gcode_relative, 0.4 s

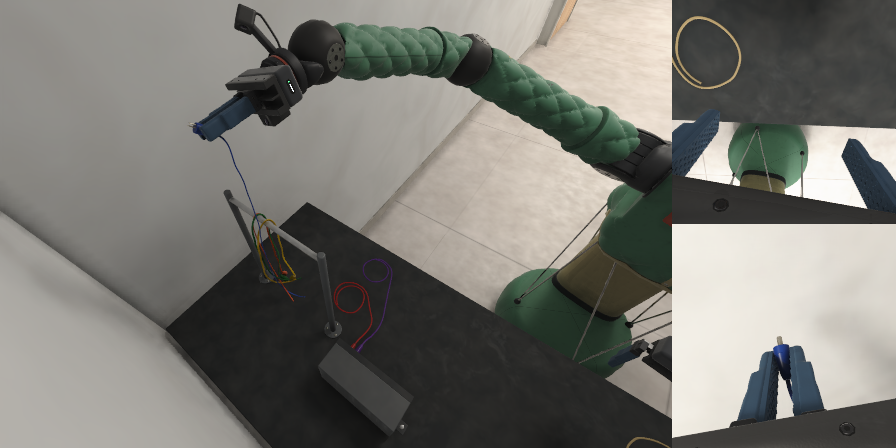R 1044 -606 615, 99 14 -10, 10 -94 -33, 13. L 640 40 184, 0 0 -100, 0 -100 0, 110. Base. Camera 1134 -226 849, -37 -50 -79, -76 65 -5

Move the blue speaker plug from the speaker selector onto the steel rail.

T1 G91 G1 X-91.6 Y-15.3 Z-27.5 A13.5 B3.9 C-1.3 S0.0
T2 G91 G1 X-0.2 Y0.7 Z0.2
